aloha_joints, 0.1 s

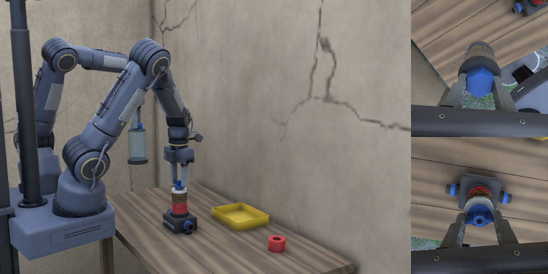R joints 6 26 17 113 -36 51 -148, 411 -184 170, 0 0 -100, 5 -100 0, 41. L joints 100 -50 92 93 30 83 126, 412 81 341, 0 0 -100, -72 -70 0, 37. Torso joints 559. Base. Camera -490 -1358 589, 65 74 -18, 75 -66 -1
[1.741, -0.869, 1.614, 1.619, 0.528, 1.450, 2.192, 0.34, 0.107, 0.459, 0.294, 1.969, -0.624, 0.897, -2.588, 0.37, 0.559, 0.000, 0.000, 0.000]

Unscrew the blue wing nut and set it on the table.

[1.740, -0.868, 1.613, 1.618, 0.528, 1.451, 2.193, 0.25, 0.102, 0.436, 0.295, 1.963, -0.602, 0.921, -2.563, 0.30, 0.559, 0.000, 0.000, 0.000]
